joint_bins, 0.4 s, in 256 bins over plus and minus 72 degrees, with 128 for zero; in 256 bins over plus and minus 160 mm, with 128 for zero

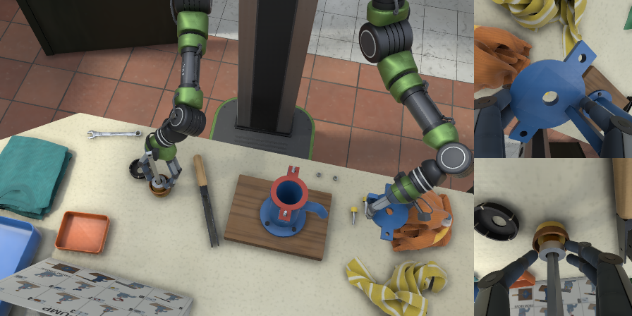R joints -8 -1 77 -48 -70 -50, 525 -248 56, 45 -4 -89, 11 99 1, 42, tips 0 -32 145, 12 26 146, -12 28 146. L joints 31 15 76 52 -91 89, 550 370 161, 12 -17 -98, 48 -85 20, 66, tips 0 43 143, 12 -41 145, -12 -39 145. Torso joints 831. Camera 1038 64 1277, -45 -8 -89, -18 98 1

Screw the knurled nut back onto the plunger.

146 124 131 163 170 57 81 128 130 129 128 127 129 128 127 129 128 128 128 128 128 128 104 128 128 128 128 128 128 128 128 128 128
